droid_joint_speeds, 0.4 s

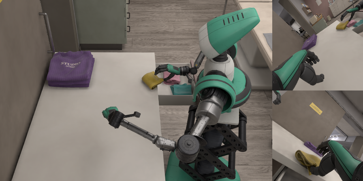R joints 52 88 -111 129 -85 -61 141, 375 -245 857, 76 21 -61, 59 17 79, 60, tips 15 9 124, 21 87 126, 4 82 125, -12 83 122, -28 83 109. L joints 45 74 -35 96 115 -62 -52, 505 313 975, 11 -18 -98, -50 84 -21, 46, tips 15 -16 124, 21 -77 125, 4 -77 125, -13 -78 122, -27 -80 109. Torso joints 253. Base. Camera 134 1310 2139, 19 -72 -67, -97 -26 1

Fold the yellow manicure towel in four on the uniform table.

[-0.02, -0.02, -0.01, -0.03, -0.02, -0.03, 0.02, 0.50, 0.000, 0.011, 0.000, 0.000, -0.008, 0.000, 0.000, -0.015, 0.000, 0.000, -0.015, 0.000, 0.000, -0.017, 0.000, 0.00, 0.00, 0.00, 0.00, 0.00, 0.00, 0.00, 0.52, 0.000, 0.000, 0.000, 0.000, 0.000, 0.000, 0.000, 0.000, 0.000, 0.000, 0.000, 0.000, 0.000, 0.000, 0.000, 0.000, 0.000, 0.000, 0.000]
